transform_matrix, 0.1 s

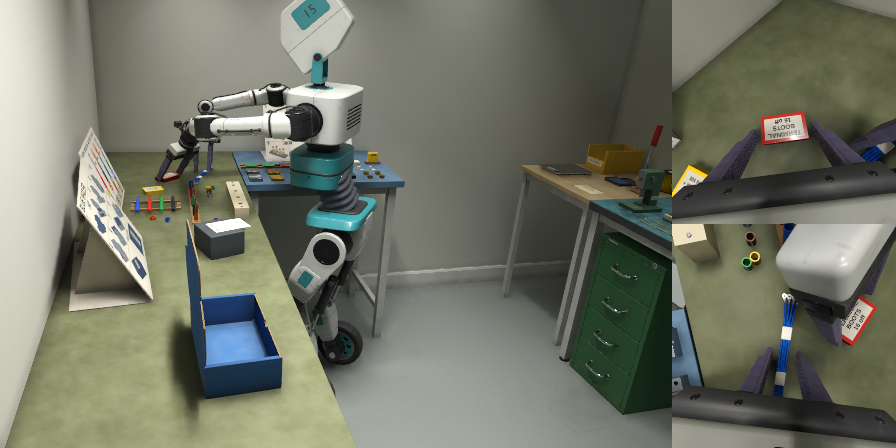R 597 -93 844, -5 21 -98, 98 22 0, 42. L 679 21 845, 55 -11 -83, -21 -98 0, 98. Base. Camera -625 1989 1564, 27 -89 -36, -95 -31 6
right matrix: -0.210 0.977 -0.048 0.597 0.954 0.215 0.207 -0.093 0.213 -0.003 -0.977 0.844; gripper: 0.042
left matrix: 0.811 -0.209 0.546 0.679 -0.175 -0.978 -0.115 0.021 0.558 -0.003 -0.830 0.845; gripper: 0.098
base: 0.000 0.000 0.000

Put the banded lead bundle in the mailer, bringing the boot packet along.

right matrix: -0.210 0.977 -0.045 0.597 0.954 0.214 0.207 -0.092 0.212 0.001 -0.977 0.837
left matrix: 0.810 -0.209 0.548 0.683 -0.174 -0.978 -0.115 0.019 0.560 -0.002 -0.828 0.840
